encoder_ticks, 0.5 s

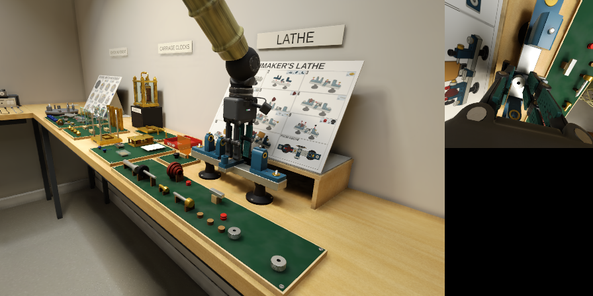R joints 130 -16 -6 86 -158 46 88, 846 -110 96, 0 0 -100, -100 8 0, 28. Torso joints 689. Base. Camera 312 -523 305, 72 63 -29, 67 -74 3
3524,1862,1975,3021,245,2572,3047,28,689,0,0,2048

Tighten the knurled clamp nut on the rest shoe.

3519,1863,1967,3010,248,2581,3042,28,689,0,0,2048
